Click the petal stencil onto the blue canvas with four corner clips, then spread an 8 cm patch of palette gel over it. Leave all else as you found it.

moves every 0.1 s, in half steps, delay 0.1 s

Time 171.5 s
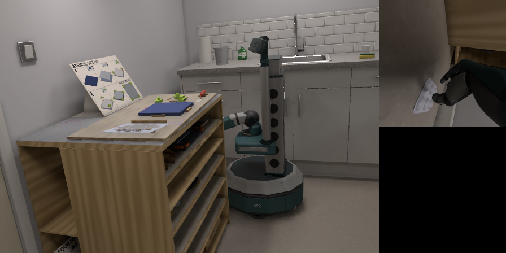C517 R467801807448564556427500432020t515522624i515571625m507543574e505676799

R495522505
R496516503
R496512503
hold
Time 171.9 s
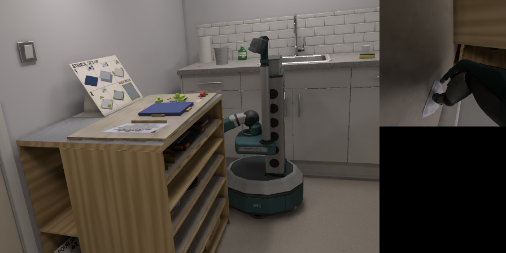C517 R466806808448564557426500432020t515522624i515571625m507543574e506681800

hold
Rt503499501
Rt504499501
hold
Ri500495500
Rt503499500
Rt502499500i500495500
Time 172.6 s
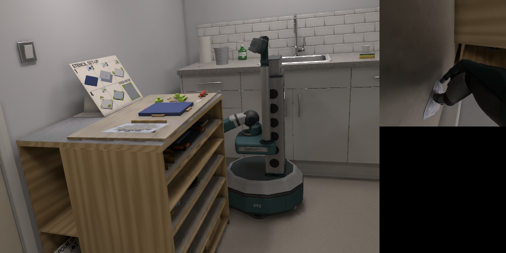C517 R466807808448564557426500433019t513523624i515571626m507543574e506682800

Rt502503500
Rt503508499i501494498m500500498
Rm500500497
Rt503509498i501493498m500500497
R502504500t503509499m500500497
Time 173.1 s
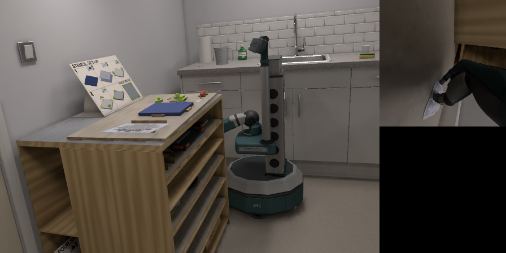C517 R465807808448564557426500433017t513523624i515567625m507544572e506682800

Rt503508499
Rm500500498
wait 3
R502502500
R502500500
R500498500
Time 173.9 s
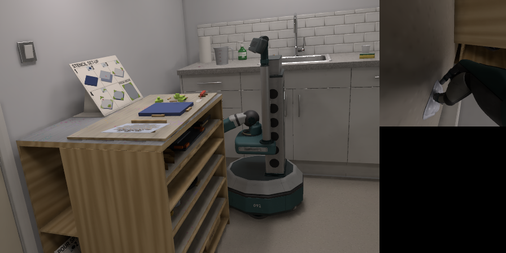C517 R466807808448564557426500433016t513524624i515567625m507544569e506682800

R500494500
R500490500t502505499
R500488500
R500486500t501503500i500497500
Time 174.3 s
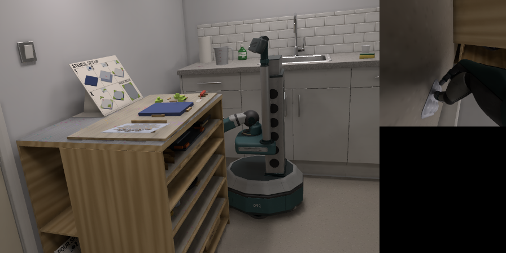C517 R466806808448564557426500433008t515530624i516562624m507544569e506680800

R502486500t501504499i500497499m500500499
R500488500t500501501i499501501m499500505
R498492500t499501501i499501502
Rt499501501
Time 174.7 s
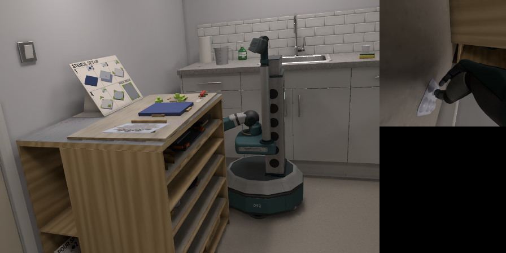C517 R466803808448564557426500433003t516533623i516560624m507543569e505678800

Rt500503501i500497501
Rt500504500i501494500m500500501
Rt500504500i501493500
Rt500505500i501493500
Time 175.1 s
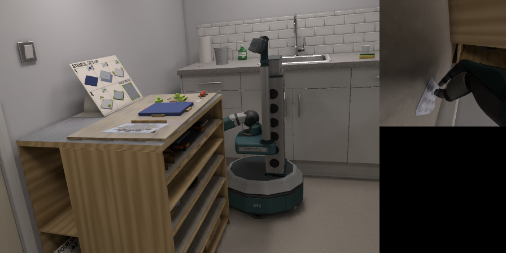C517 R466802808448564557426500433001t515535625i516559626m506543574e505677800

Rt500504500i501494499
R498490502496502499500t500491500i499507499
R493468505489510496500t500486500i499513499
R484458513477518494500t500493500i499510500
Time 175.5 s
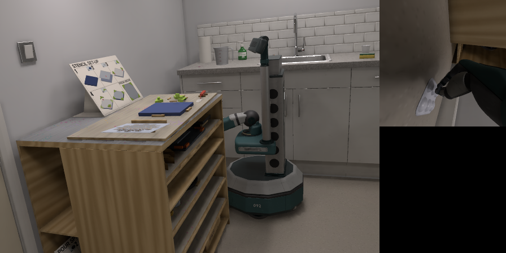C517 R466802808449565556426500433000t515538625i517553625m506543574e505677800

R474470521464530493500t500491500i499513500
R468486526455538490500t500494500i499508500
R467494529453542489500t500493500i499508500
R467494529451544489500t500495500i500505500
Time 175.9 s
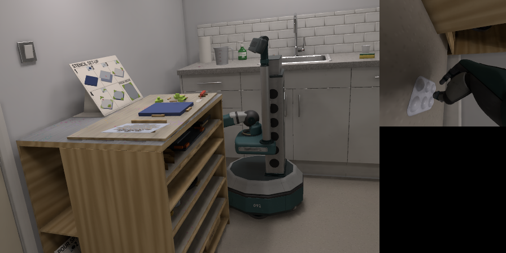C517 R461796812463580548414490450015t515525625i515568625m506543574e503667804

R467496531453546491500
R469498530453546491500t500497500i500503500
R469498530455548490500
R469496530456548492500t500497500i500502500
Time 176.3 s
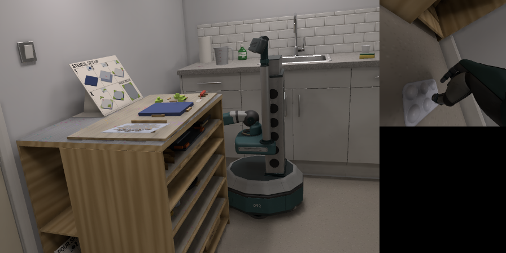C517 R455796817482595526402485485023t515521625i515573625m506543574e504662810

R470498532458550494500
R471500530458550494500t500497500i500502500
R473500530460548493500
R477500527468542494500
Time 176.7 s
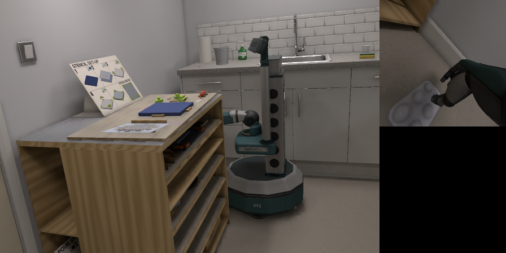C517 R449796822492600499403492525026t515518625i515576625m506543574e505661814

R487500517481524497500
R495500507494510499500
hold
hold
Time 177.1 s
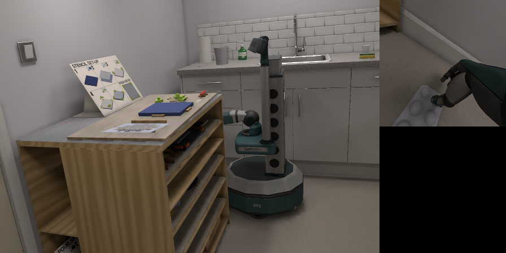C517 R446796825493599485410500544028t515517624i515576625m506543574e505662816

hold
Ri500501500
Rt500495501i499507501
Rt500485501i499517501
Rt500477500i500524499
Rt501477498i501521497
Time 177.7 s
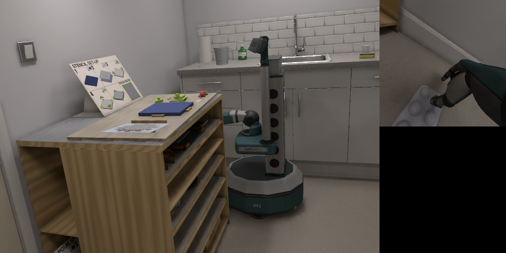C517 R446796825493599486410500544037t515511625i515584626m506543574e505662816

Rt501484497i501513497
hold
Rt500497499
hold
